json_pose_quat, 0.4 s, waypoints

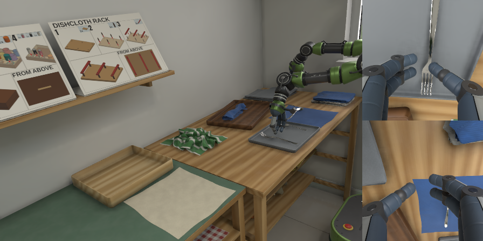R 594 -178 129, -2 -1 -100, -100 0 2, 20, tips 0 -19 146, 12 18 146, -12 18 146. L 442 355 52, 4 -2 -100, 1 100 -2, 17, tips 0 18 145, 12 -16 146, -12 -16 147. Base. Camera -188 1542 635, 70 -63 -35, -70 -71 -12
{"right": {"position": [0.594, -0.178, 0.129], "rotation": [0.011, 0.706, -0.708, -0.005], "gripper": 0.020, "thumb": [0.000, -0.019, 0.146], "index": [0.012, 0.018, 0.146], "middle": [-0.012, 0.018, 0.146]}, "left": {"position": [0.442, 0.355, 0.052], "rotation": [0.019, 0.007, 1.000, -0.010], "gripper": 0.017, "thumb": [0.000, 0.018, 0.145], "index": [0.012, -0.016, 0.146], "middle": [-0.012, -0.016, 0.147]}, "base": [0.000, 0.000, 0.000]}

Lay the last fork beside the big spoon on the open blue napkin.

{"right": {"rotation": [0.012, 0.710, -0.705, -0.009], "thumb": [0.000, -0.019, 0.145], "index": [0.012, 0.018, 0.147], "middle": [-0.012, 0.018, 0.147]}, "left": {"position": [0.439, 0.371, 0.045], "rotation": [0.018, -0.004, 1.000, -0.008], "gripper": 0.016, "thumb": [0.000, 0.016, 0.145], "middle": [-0.012, -0.017, 0.147]}}
